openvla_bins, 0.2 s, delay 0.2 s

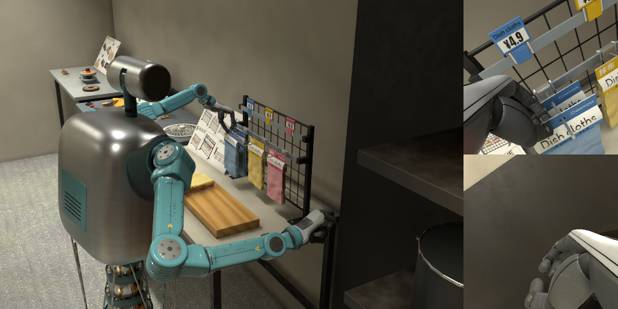R 285 220 1449, 71 38 59, 49 -87 -4, 6, tips 18 32 107, 18 62 108, 6 43 74. L -13 -109 2248, 19 97 18, -88 25 -40, 0, tips 15 -40 123, 21 -53 125, 4 -53 125. Base. Camera 1005, 0 -93 -37

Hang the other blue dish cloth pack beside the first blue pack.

128 128 128 128 128 128 15 128 128 128 128 128 128 128 128 128 128 128 128 128 128 128 11 128 130 128 128 127 128 128 126 128 128 128 128
